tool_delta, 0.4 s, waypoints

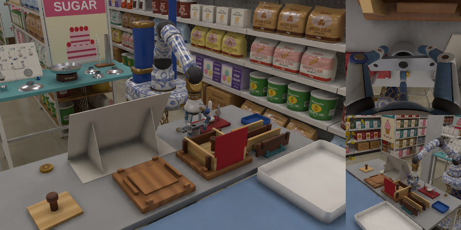R 94 639 1288, 2 100 1, -100 2 -7, 76, tips 0 -45 147, 39 22 147, -41 23 147. Base. Camera 700, 0 41 91, 100 1 0

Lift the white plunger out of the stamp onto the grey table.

R493494451501504500498t500502500i498499500m504499500 B500500500
